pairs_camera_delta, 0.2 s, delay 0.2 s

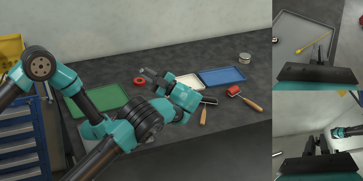R 37 -65 1642, -85 -51 15, -51 86 4, 17. L -38 200 1836, 69 23 69, 51 53 -68, 3. Camera 1291, 1 -80 -60

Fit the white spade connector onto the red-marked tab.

R: grip=-17 | L: position x=-1 y=-17 z=-13 grip=-3
